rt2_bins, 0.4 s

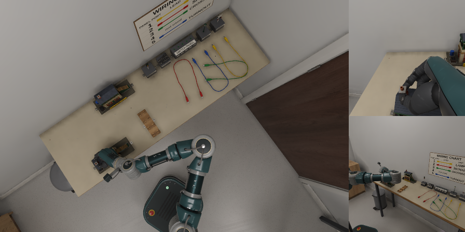R 528 -163 161, 34 65 -68, 89 -46 1, 0, tips 14 37 123, 16 58 124, 7 45 63, -10 43 56, -22 42 51. Base. Camera 276 -451 1277, 6 -9 -99, -84 -54 0

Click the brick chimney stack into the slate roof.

0 129 128 127 131 135 124 255 129 128 128 128 128 128 128 128 128 128 128 128 128 128 128 128 128 128
